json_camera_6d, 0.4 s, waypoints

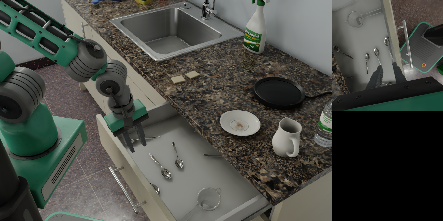R -89 103 992, 18 70 69, -84 47 -27, 30. Camera 857, -1 -78 -62
{"arm": {"position": [-0.089, 0.103, 0.992], "rotation": [0.512, 0.530, -0.676, -0.840, 0.472, -0.266], "gripper": 0.030}}

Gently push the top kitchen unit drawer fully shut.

{"arm": {"position": [-0.147, 0.161, 0.949], "rotation": [0.515, 0.529, -0.675, -0.819, 0.535, -0.205], "gripper": 0.030}}
